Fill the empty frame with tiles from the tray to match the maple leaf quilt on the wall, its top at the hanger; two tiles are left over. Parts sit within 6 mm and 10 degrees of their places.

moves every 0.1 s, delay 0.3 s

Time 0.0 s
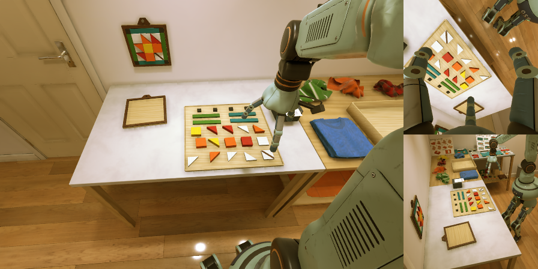C550 R552601346500600500409500458142t500418647i571541647m429541647e541504266

hold
B501501499
B503504497
B506508494
B510512490
B513516486
B516520483
B519524481
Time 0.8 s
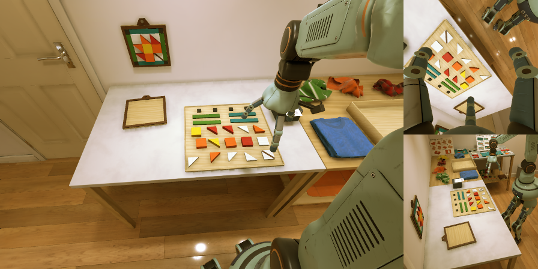C550 R552602346500600500409500458142t500418647i571541647m429541647e541504267

B521527479
B523529476
B525531474
B527533473
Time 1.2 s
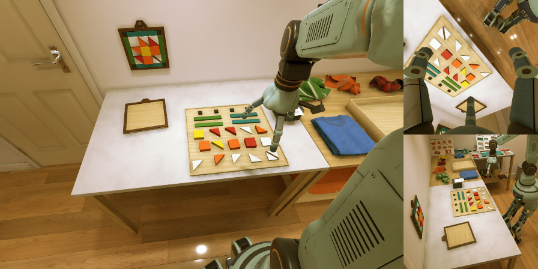C550 R552601346500600500409500458142t500418647i571541647m429541647e541504267

B529535471
B530537469
B530537469
B531538469
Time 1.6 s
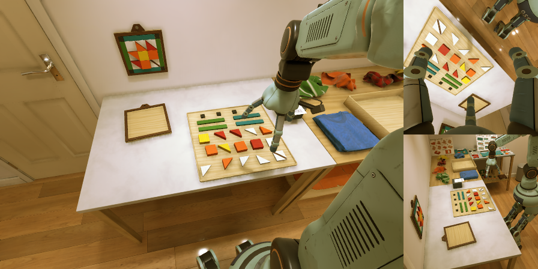C550 R552601346500600500409500458142t500418647i571541647m429541647e541504267

B531537469
B530537469
B529536470
B528535471
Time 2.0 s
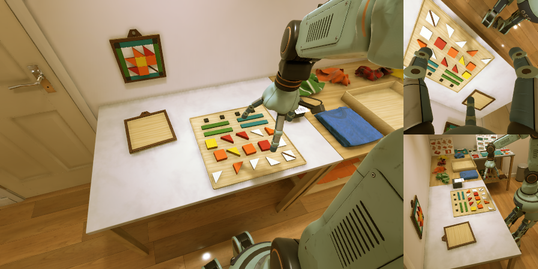C550 R552601346500600500409500458142t500418647i571541647m429541647e541504267

B527534472
B525531474
B523528477
B521526479
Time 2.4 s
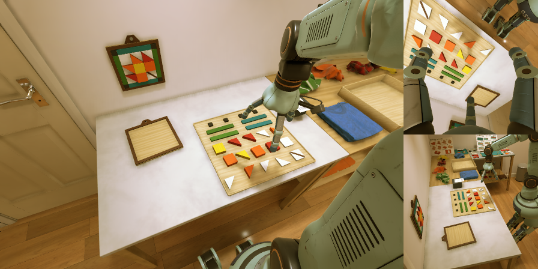C550 R552601346500600500409500458142t500418647i571541647m429541647e541504267

B518523482
B515519484
B513516487
B510512490
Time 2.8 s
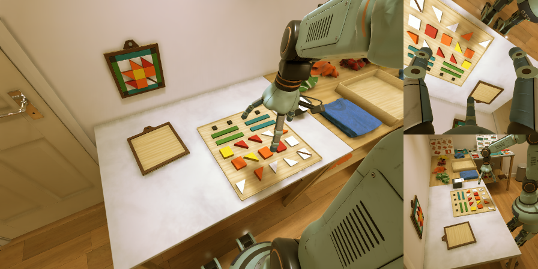C550 R552601346500600500409500458142t500418647i571541647m429541647e541504266

B506508493
hold
hold
hold
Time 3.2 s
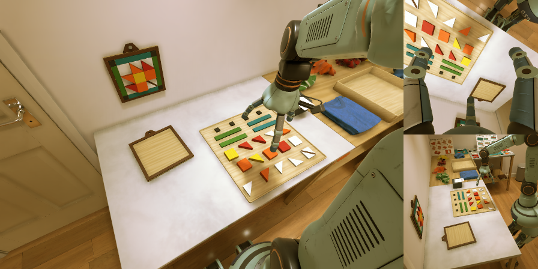C550 R552601346500600500409500458142t500418647i571541647m429541647e541504266

hold
hold
R500501500
R501508499e500507500
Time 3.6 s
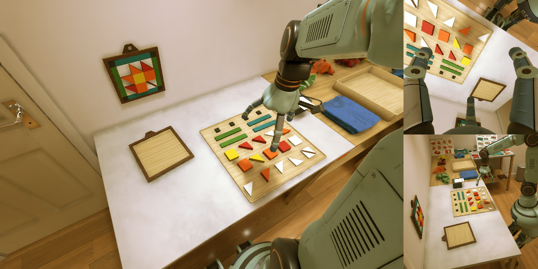C550 R552601346500600500409500458142t500418647i571541647m429541647e541504267

R501517499e499517500
R500522499e499523500
R500521499e499523500
R499519501e499521500
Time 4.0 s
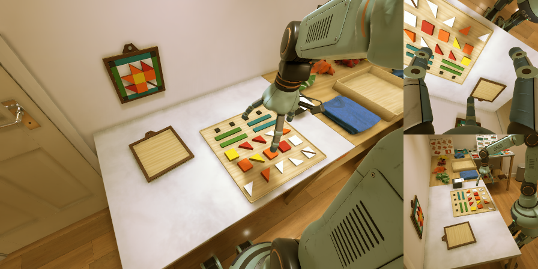C550 R552602346500600500409500458142t500418647i571541647m429541647e541504266

R499514502e499520498
hold
R500501500
hold
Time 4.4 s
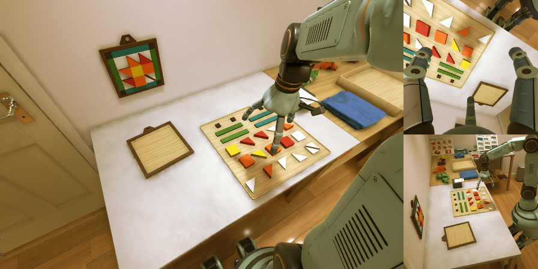C550 R552602345501600500409500458142t500418647i571541647m429541647e541505266

hold
hold
hold
hold
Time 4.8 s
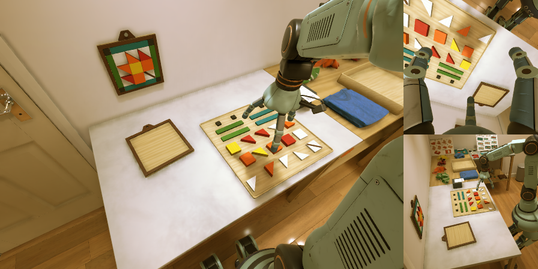C550 R552601345500600500409500458142t500418647i571541647m429541647e541505266

hold
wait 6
R511509502500507500500t500505500i495497500m505497500
R523519505500515500500t500512500i490494500m510494500
R536530509500523500500i490494500m510494500
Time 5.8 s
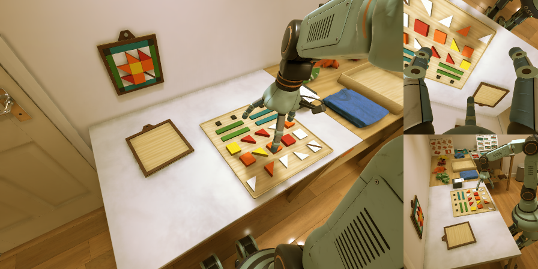C550 R552601345500600500409500458142t500418647i571541647m429541647e541505266

R544537511500529500500t500509499i491495499m509495499
R548540511500532500500t500506500i491495500m509495500
R550542512500533499500t500506500i490495500m510495500
R549541512501532499500t500506500i490494500m510494500
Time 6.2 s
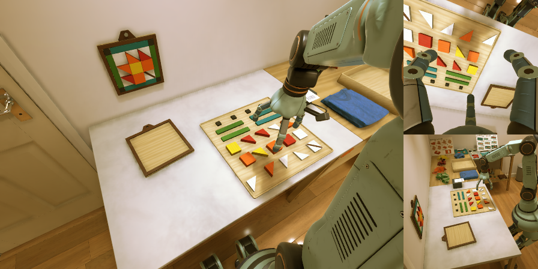C550 R561609347500600500403500477126t500428647i562535647m438535647e542506273

R551542512501533499500t500507500i490494500m510494500
R551542512500534499500t500507500i490494500m510494500
R548541512500532499500t500508500i490494499m510494499
R538542509501525499500t500508500i490494495m510494495
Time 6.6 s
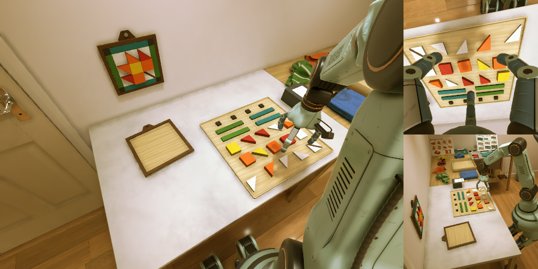C550 R582626352499600499403499524104t500436647i551529647m449529647e551512289

R526542506501517499500t500509500i490494491m510494491
R512536503501509499500t500509500i488493487m512493487
R504529501t500511496i490494490m510494490
R500516500t500512492i491495495m509495495
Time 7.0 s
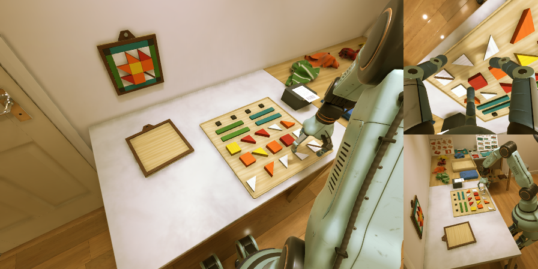C550 R602644356499600499423500564079t500446647i538522645m461522645e565522305

Rt500512489i497499499m503499499
Rt500512490i496498500m504498500
R500500500t500510493
Rt500508497
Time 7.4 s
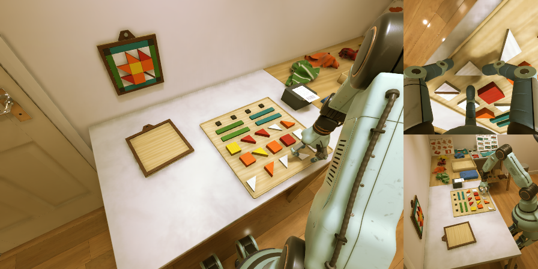C550 R605657357500600500428500570050t500459643i525515633m474515633e570529311

Rt500499502i497498498m503498498
Rt500494503i500500499m500500499
Rt500499499
Rt500505498
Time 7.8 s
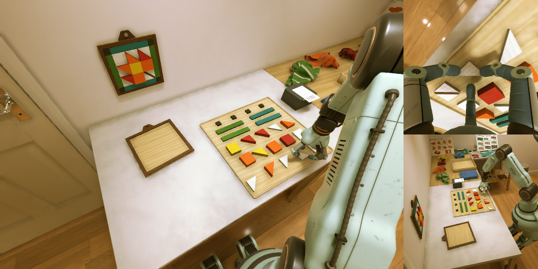C550 R605657357500600500428500570036t500473633i522513633m478513633e569528311

hold
Ri500500501m500500501
hold
hold
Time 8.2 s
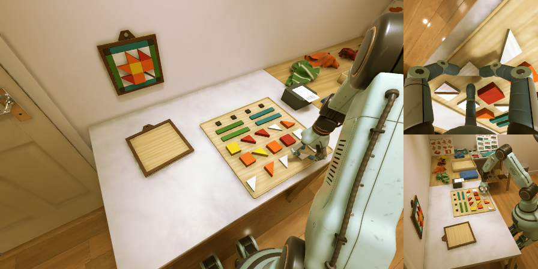C550 R605657357500600500428500570036t500471634i522513632m478513632e569528311

R499495491
R498491484
R498493487
hold
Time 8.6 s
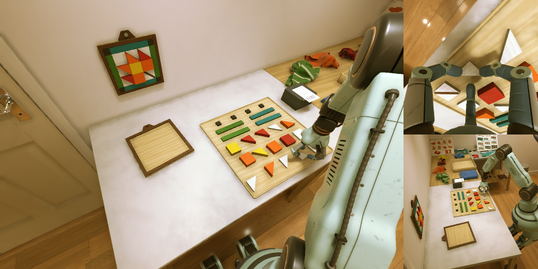C550 R605657357500600500428500570034t500475633i522513633m478513633e569528311

hold
hold
R501508500
R501515500
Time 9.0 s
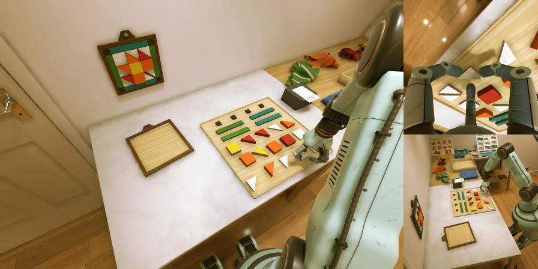C550 R604654352500600500428500570034t500475633i522513633m478513633e568525308

R500512500
R500504500
hold
hold
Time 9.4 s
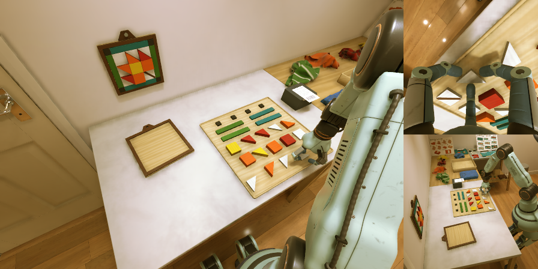C550 R605658352500600500428500570034t500475633i522513633m478513633e569527310

Rt500505500i495497500m505497500
R499501500
hold
Rt500503500i495497500m505497500
Rt500503500i495497500m505497500
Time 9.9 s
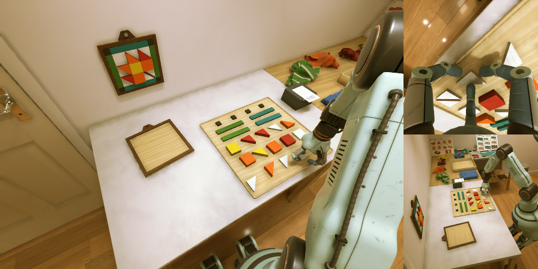C550 R605659352500600500428500570032t500476633i521512633m479512633e570528310

Rt500504500i495497500m505497500
Rt500504499i495497499m505497499
Rt500505499i495497499m505497499
R500498500t500505500i495497500m505497500
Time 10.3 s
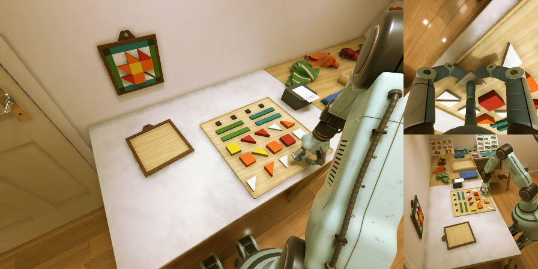C550 R604659352500600500428500570019t500481633i515509633m485509633e570528311

R500494500t500504500i496497500m504497500
R500485500t500504500i496497500m504497500
R497477500t500505500i496497500m505497500
R483475500t500505500i496498500m504498500
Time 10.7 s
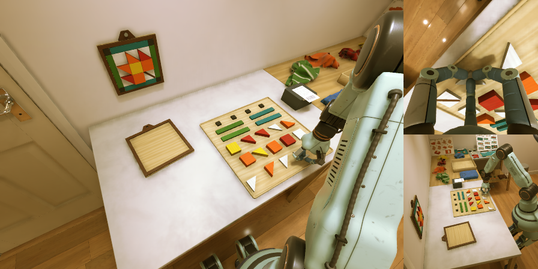C550 R604658352500600500428500570007t500487632i509505633m491505633e569528310

R465479500t500505500
R450488501t500502498i496498497m504498497
R441496501t500503498i494497496m506497496
R437500501500499500500t500503497
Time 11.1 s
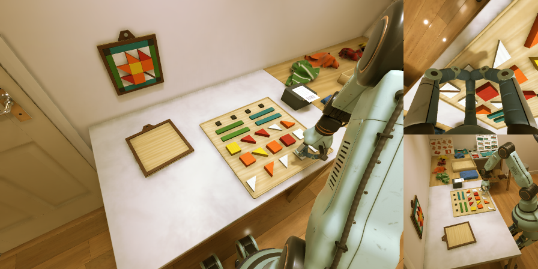C550 R601650353500600500428500570000t500491633i507503634m493503634e565523306

R437500501m506497496
R436500501
R438500502
R437500502500499501500
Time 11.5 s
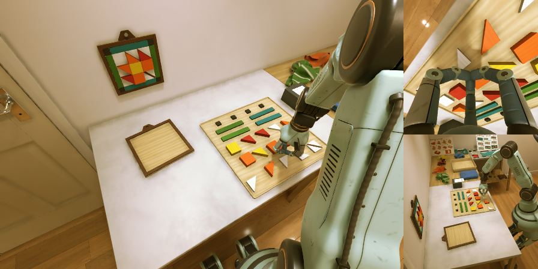C550 R578647353501600500428500569000t500492633i507503634m494503634e553518301

R435500501
R436500501
R437501502500499502500
R436501502
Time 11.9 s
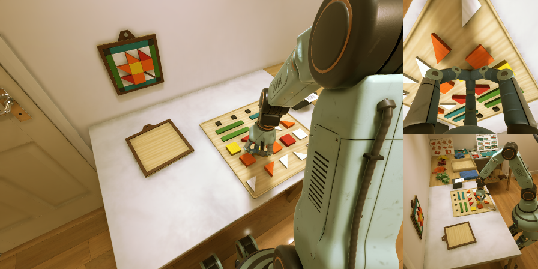C550 R550647354502600501427501569000t500492633i507503634m494503634e542516299

R436500502
R435500502
R436500502499499501500
R436500502
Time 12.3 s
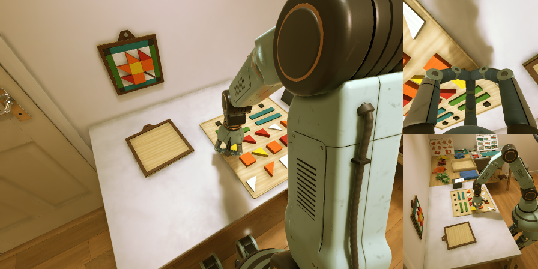C550 R523647355501600501427500568000t500492633i507503634m494503634e533518299

R437501502
R437501502
R436500502500499501500
R436500502
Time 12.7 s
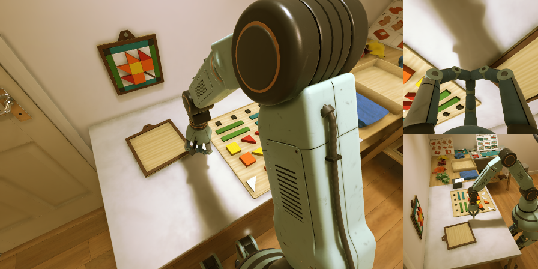C550 R495647356501600500426501567000t500492633i507503634m494503634e522522301

R437501501
R438502501
R441503502500499501500
R459510502
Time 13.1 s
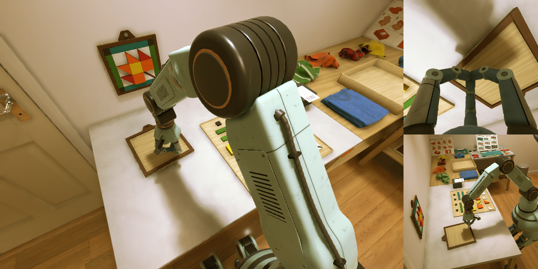C550 R467647357501600500425501566000t500492633i507503634m494503634e510530304

R476517501i494498496
R490513501
R497505500
hold
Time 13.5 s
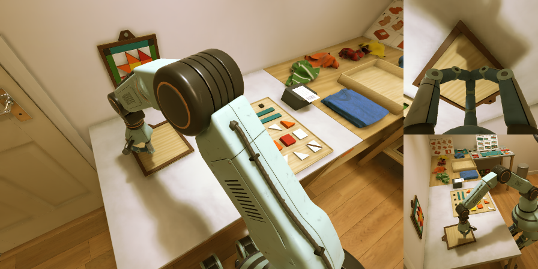C550 R444649357501600500425501566000t500492633i507503634m494503634e497540306

hold
R501488500t500503498i495498496m505497496
R501478500t500498499i500501498m500500498
R500482500t500489501i509507499m491506499
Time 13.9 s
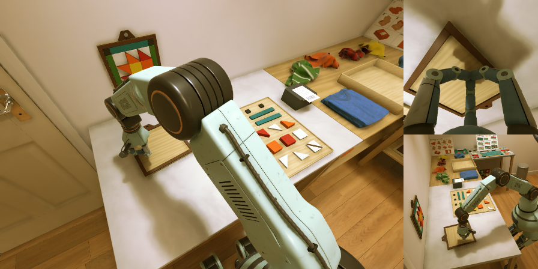C550 R441652357501600500425500566000t500492633i507503634m494503634e495543307

Rt500484501i515510499m485509499
Rt500485501i515509500m485509500
Rm490506500
Rt500497499i504502500
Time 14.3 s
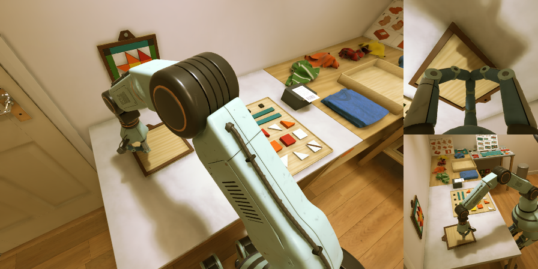C550 R441646357500600500425500566003t500489633i508504633m492504633e497540306

hold
Rt500500499
hold
hold
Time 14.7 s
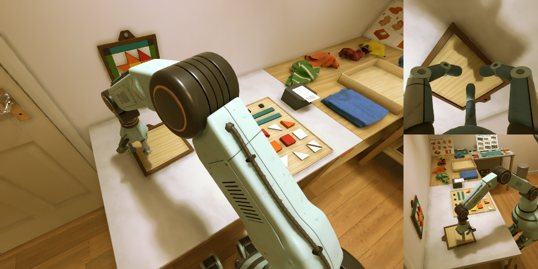C550 R441646357500600500425500566035t500474633i522513633m478513633e497540306

hold
R512495500500505500500t500501500m501500500
R527491500500510500500
R546493499500517500500
R560498499500522500500
R567500499500525500500
R568500499500526500500
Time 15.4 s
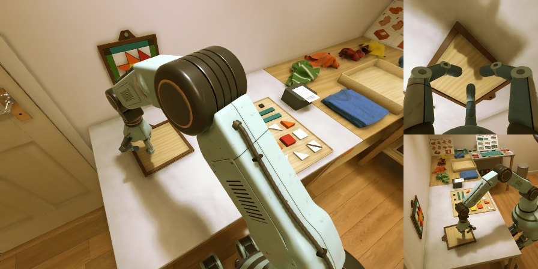C550 R447644357500600500430500571035t500475633i522513633m478513633e500537305

R566500498500525499500
R568500498499526499500
R567500499499526500500
R567500499500525499500
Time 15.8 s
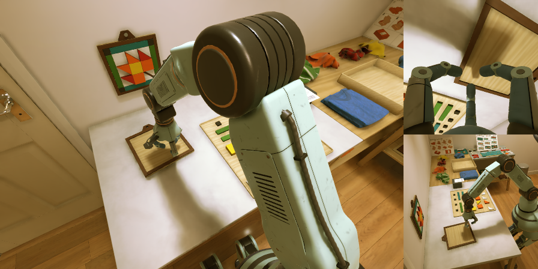C550 R473644357499600501459499591034t500475633i522513633m478513633e514526302

R568500499500525499500
R567500499500525499500
R568500499500526499500
R566500500500525499500
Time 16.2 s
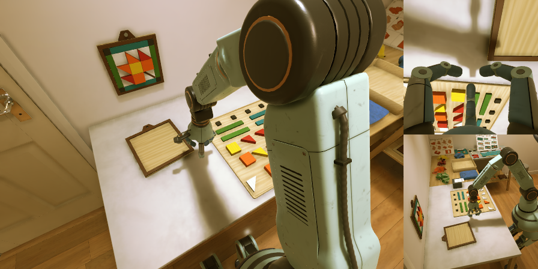C550 R503644356499600500496500600034t500475633i522513633m478513633e527519299

R566501499499525499500
R566500499500525499500
R568500499500526499500
R568500500500526499500
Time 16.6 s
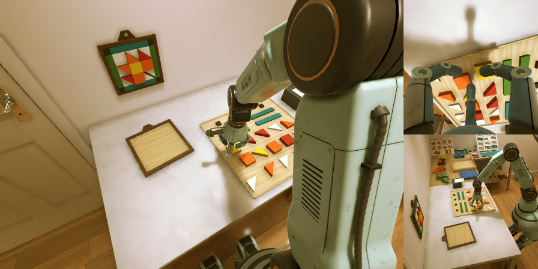C550 R532644355499600501534500594034t500475633i522513633m478513633e537516297

R566500500500525499500
R567500500500525499500
R567501500499525499500
R567502500499525499500
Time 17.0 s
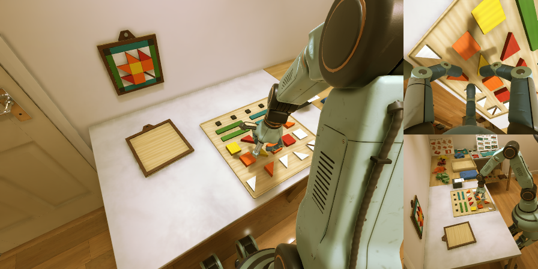C550 R561644354499600501567500574034t500475633i522513633m478513633e547516298

R561508500500522499500
R552516500500519499500
R531524501500512499500
R511526502
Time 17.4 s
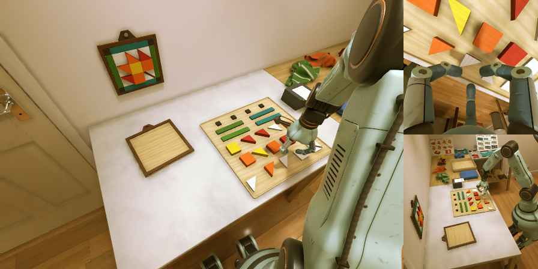C550 R590644353499600500590501544034t500475633i522513633m478513633e558518301

R502517501
R500506500
hold
hold
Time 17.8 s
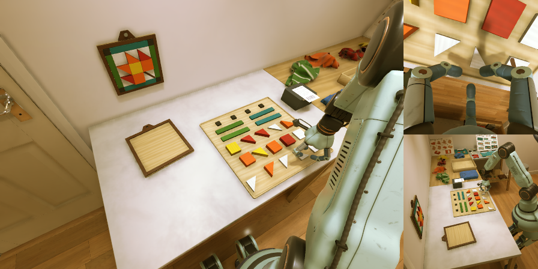C550 R604653353499600500596501526034t500475633i522513633m478513633e568525307

R502506508500500499500
R504511514500499499500
R503509511
hold
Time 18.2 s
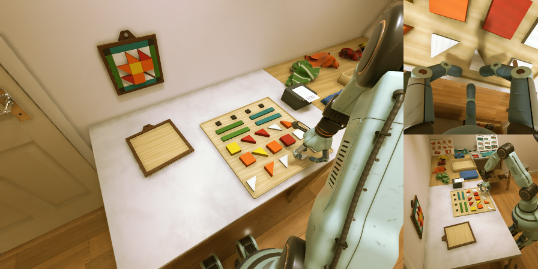C550 R604654353500600501596500527034t500475633i522513633m478513633e568525308

hold
R500499500
hold
hold
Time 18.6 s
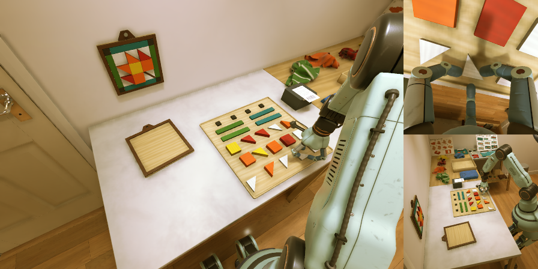C550 R605657357500600500596499528034t500475633i522513633m478513633e570529311

hold
R501500500
hold
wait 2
R499502500
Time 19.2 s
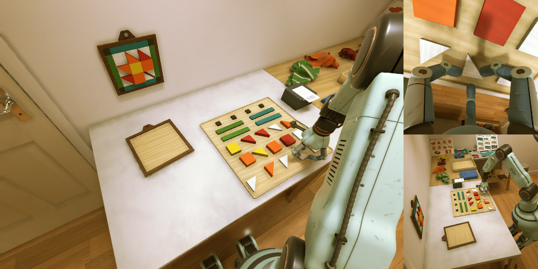C550 R606657357501600501596499528034t500475633i522513633m478513633e570529311

R499505500500501500500
R499509500
R500511500
R500508499
R500503500
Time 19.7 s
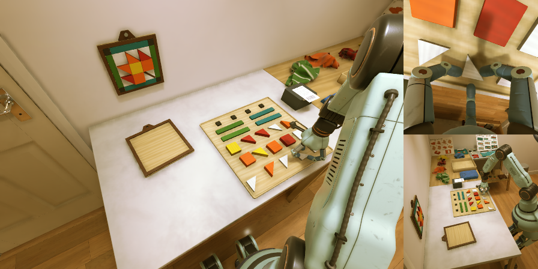C550 R606659357501600501596499527034t500475633i522513633m478513633e570529312

hold
hold
Rt500505500i495497500m505497500
hold
hold
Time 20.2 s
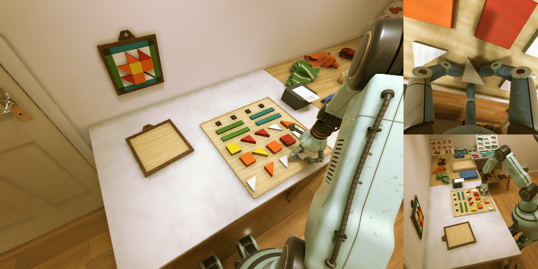C550 R605661357501600501596499527034t500475633i522513633m478513633e571531313

Rt500503500i495497500m505497500
Rt500498499i499500499m501499499
Rt500501498i496498497m504497497
Rt500504497i493496495m508496495
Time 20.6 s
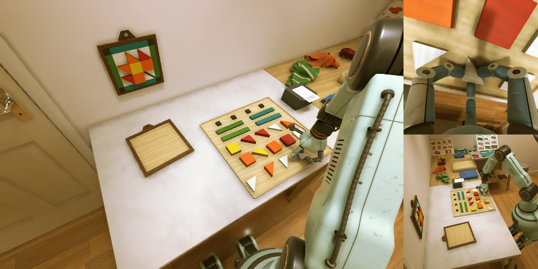C550 R605661357501600501596499527025t500479633i518510634m483510634e571531313

Rt500506496i491495494m509495493
R500498500m509495494
R500495500
R500485499t500506497
R497477499
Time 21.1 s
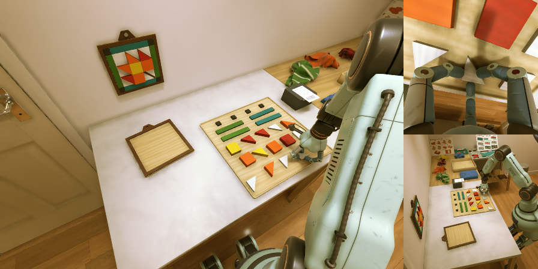C550 R605661357501600501596499527024t500479632i517510632m483509633e571531313

R482476500499500500500
R464480501
R449489501500499500500
R440496502500499500500
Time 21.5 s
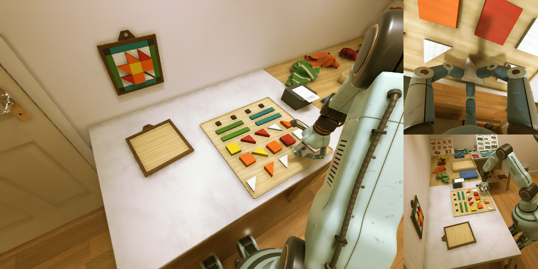C550 R604654357501600501596499527024t500479632i517510632m483509633e569527310

R438500501
R436500502
R437500502500499501500
R437500501
